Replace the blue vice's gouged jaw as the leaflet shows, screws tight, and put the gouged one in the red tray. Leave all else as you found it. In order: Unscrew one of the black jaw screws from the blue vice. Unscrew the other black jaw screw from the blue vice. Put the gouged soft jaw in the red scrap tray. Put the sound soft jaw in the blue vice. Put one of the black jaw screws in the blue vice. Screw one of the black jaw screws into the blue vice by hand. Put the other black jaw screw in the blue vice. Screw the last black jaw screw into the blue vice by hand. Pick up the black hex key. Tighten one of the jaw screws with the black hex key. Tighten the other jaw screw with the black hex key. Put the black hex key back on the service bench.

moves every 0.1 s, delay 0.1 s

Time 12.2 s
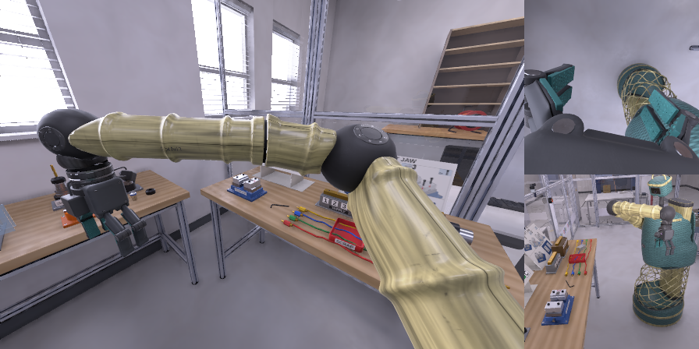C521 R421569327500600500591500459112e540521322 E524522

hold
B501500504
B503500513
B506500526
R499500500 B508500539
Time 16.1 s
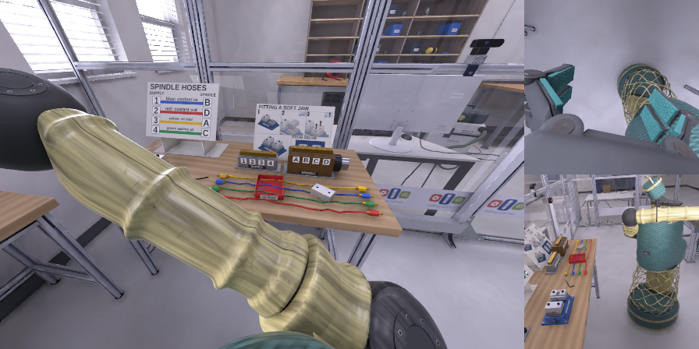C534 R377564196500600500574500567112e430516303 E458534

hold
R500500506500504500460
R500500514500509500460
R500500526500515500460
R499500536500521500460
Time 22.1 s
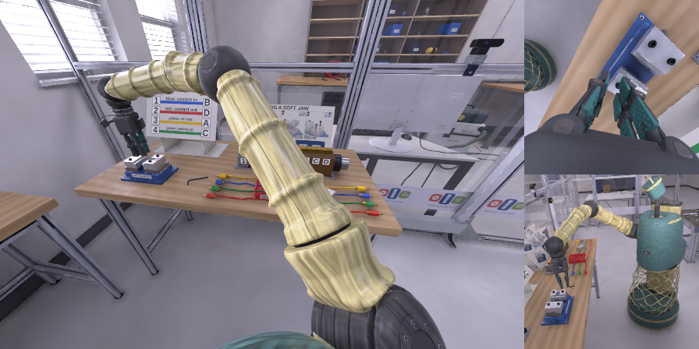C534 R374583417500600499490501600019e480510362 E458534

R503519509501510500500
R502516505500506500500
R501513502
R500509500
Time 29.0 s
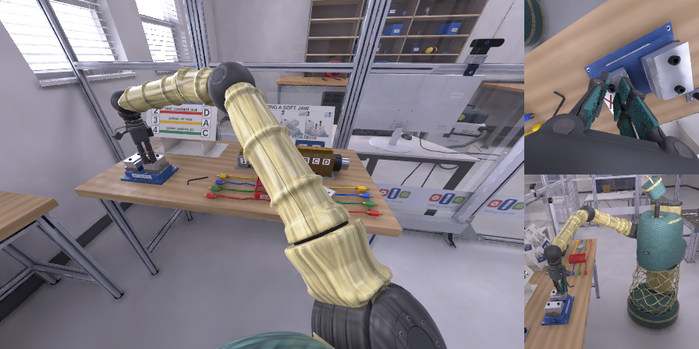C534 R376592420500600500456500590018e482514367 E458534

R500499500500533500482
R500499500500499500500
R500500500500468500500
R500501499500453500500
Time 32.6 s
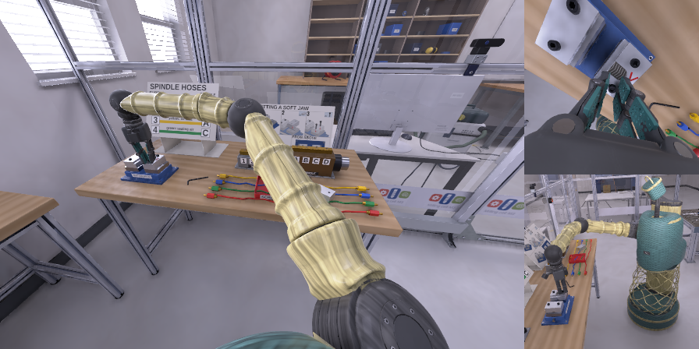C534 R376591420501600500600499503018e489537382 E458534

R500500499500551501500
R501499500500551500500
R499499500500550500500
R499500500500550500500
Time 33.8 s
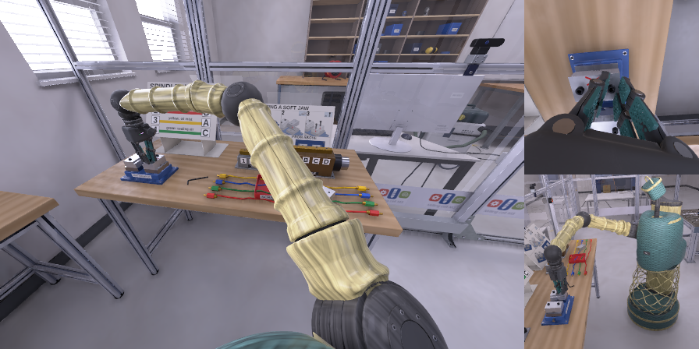C534 R376591420500600500433500426018e487525376 E458534

R500500499500552500500
R500500500500552500500
R500499500500553500500
R500499500500552500500
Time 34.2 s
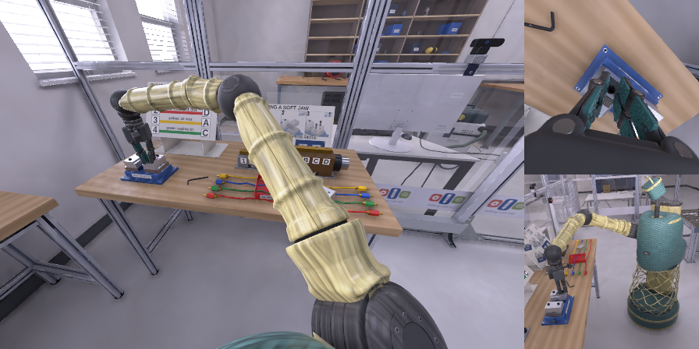C534 R376591420500600500400500498018e485521373 E458534

R500499500500553500500e494486489
R500500499500553500500
R500499499501552500500
R500500500501552500500
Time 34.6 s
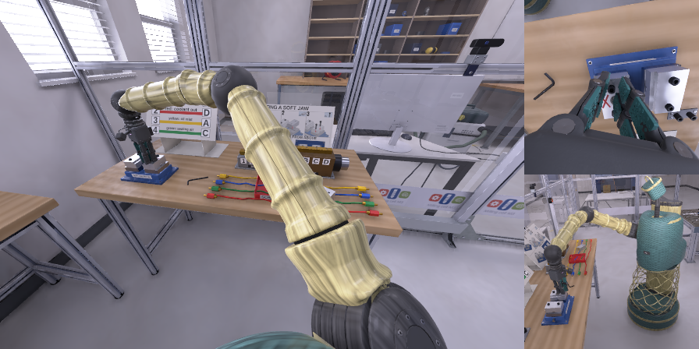C534 R376592420499600500430500571018e483516368 E458534

R500500500500551500500
R500499500500546500500
R500499500500532500500
R500500500500514500500
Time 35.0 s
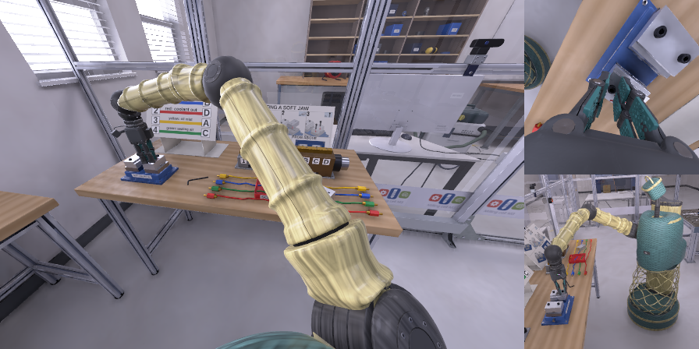C534 R376591420500600500494500600018e480512364 E458534

R500500500
hold
R500499499500499500482
R500500499500488500500
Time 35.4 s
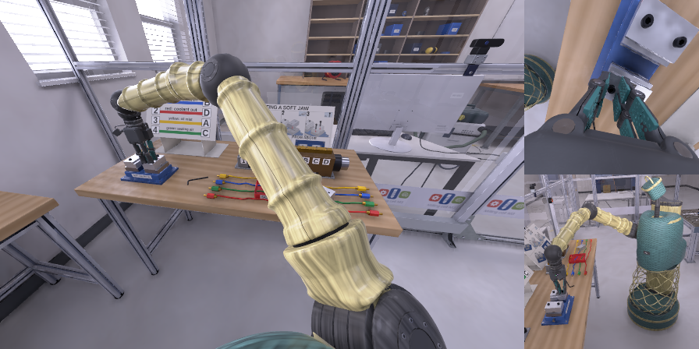C534 R376591420500600500501500600018e480512364 E458534

R500500500500471500500
R500500500500457500500
R500501499500450500500
R500501499500448500500
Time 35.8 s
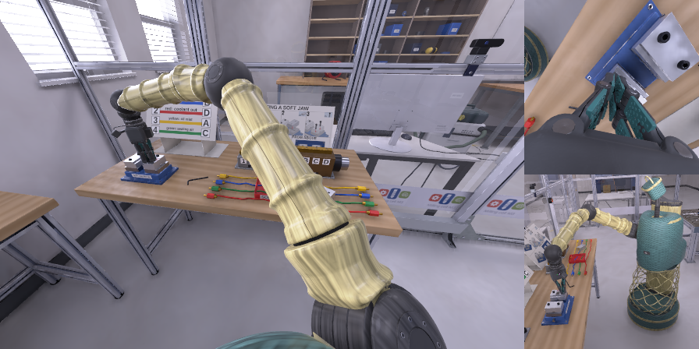C534 R376591420500600500454499589004e483515368 E458534

R500501499499447500500e505510509
R500501499499446500500
R499501499500447500500
R500501499500447500500
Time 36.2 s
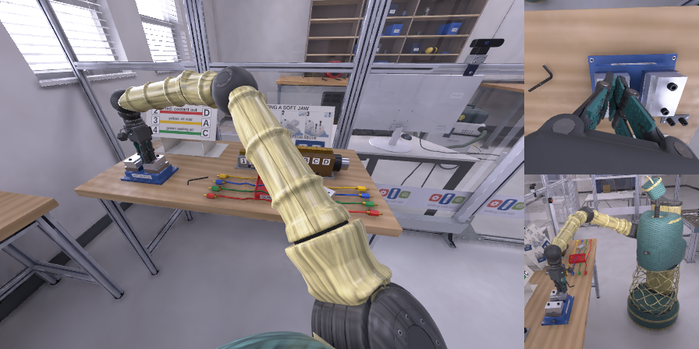C534 R376591420500600500404500528004e485520372 E458534

R500501499499447500500
R500501499499447500500
R500501499500446500500
R499501499500447500500
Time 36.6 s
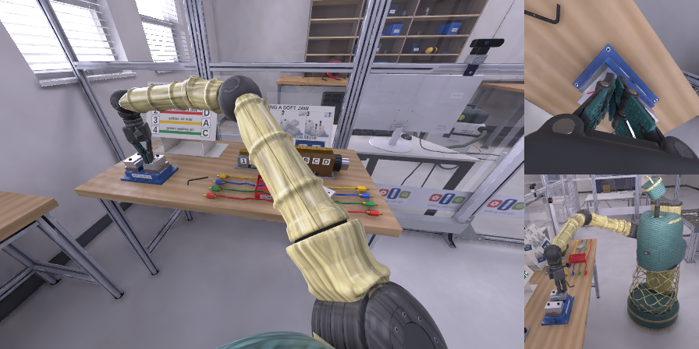C534 R376591420500600500414500449004e487525376 E458534

R499501499499447500500
R499501499499448500500
R500501499499449500500
R500501499499449500500
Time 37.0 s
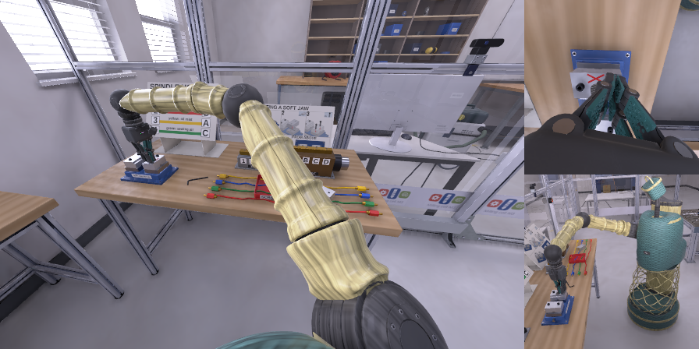C534 R376591420500600500476500403004e488530378 E458534

R500501499500449500500e502507504
R499501499500449500500
R499501499500449500500
R499501499499449500500
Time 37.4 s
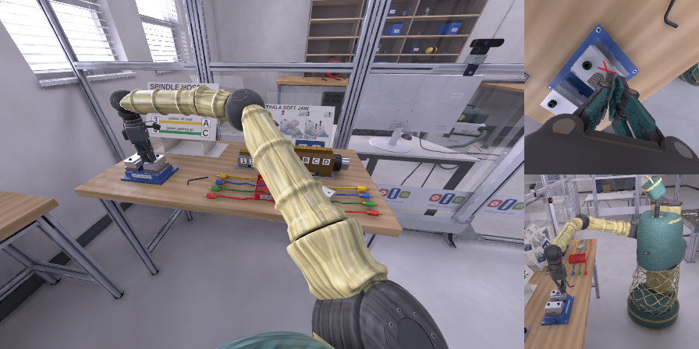C534 R376591420500600500551500414004e489533380 E458534

R499501499499449499500
R499501499500450500500
R499501499500449500500e503512505
R499501499500449500500
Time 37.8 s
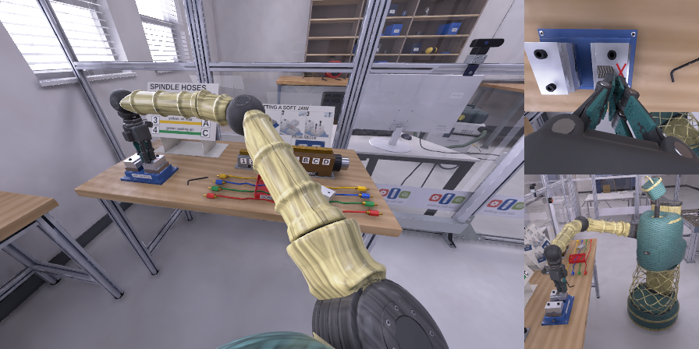C534 R376591420500600500597500474004e489537382 E458534

R499501499499449500500
R499501499499449500500
R499501499500452500500
R499501499500457500512
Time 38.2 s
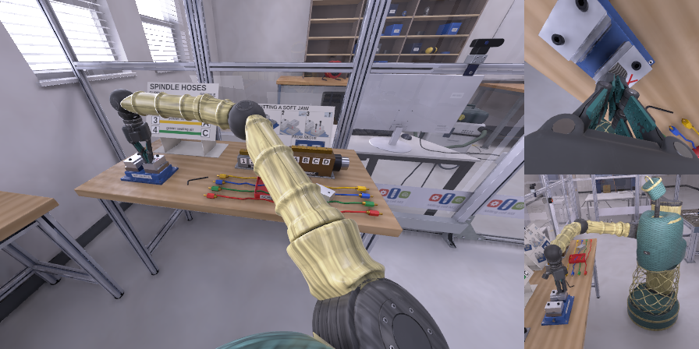C534 R376591420500600500587500549004e490541383 E458534

R499501499500486500500
R499501499500521500500
R500500499500541500500e499489496
R500499500500548500500
